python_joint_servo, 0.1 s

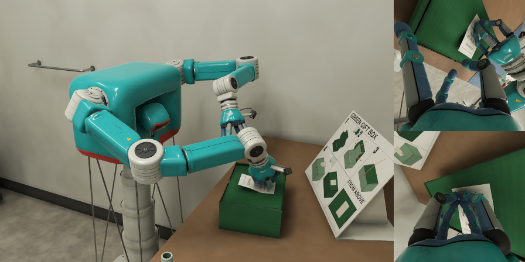R joints 68 32 -52 70 -91 68 8, 580 -60 959, 12 57 -81, -80 -43 -42, 4, tips 0 -9 124, 8 0 123, 0 8 123, -10 0 124. L joints 91 37 -74 109 -109 66 103, 453 -24 1041, 38 -38 -85, 92 19 33, 17, tips 0 15 123, 93 0 112, 0 -16 123, -92 0 112. Torso joints 460. Base. Camera 848 -1068 1524, -43 83 -36, 89 46 0
right.servo_j([1.181, 0.559, -0.904, 1.223, -1.589, 1.182, 0.138])
right.gripper.move(0.004)
right.move_thumb(0.000, -0.009, 0.124)
right.move_index(0.008, 0.000, 0.123)
right.move_middle(0.000, 0.008, 0.123)
right.move_ring(-0.010, 0.000, 0.124)
left.servo_j([1.597, 0.637, -1.293, 1.902, -1.907, 1.156, 1.803])
left.gripper.move(0.017)
left.move_thumb(0.000, 0.015, 0.123)
left.move_index(0.093, 0.000, 0.112)
left.move_middle(0.000, -0.016, 0.123)
left.move_ring(-0.092, 0.000, 0.112)
torso.move(0.460)
base.move(0.000, 0.000, 0.000)

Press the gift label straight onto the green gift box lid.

right.servo_j([1.171, 0.546, -0.916, 1.200, -1.593, 1.183, 0.126])
right.gripper.move(0.032)
right.move_thumb(0.000, -0.009, 0.123)
right.move_index(0.039, 0.000, 0.131)
right.move_middle(0.000, 0.036, 0.131)
right.move_ring(-0.009, 0.000, 0.123)
left.servo_j([1.630, 0.746, -1.306, 1.955, -1.812, 1.229, 1.755])
left.gripper.move(0.018)
left.move_thumb(0.000, 0.014, 0.123)
left.move_index(0.096, 0.000, 0.108)
left.move_ring(-0.096, 0.000, 0.108)
torso.move(0.459)
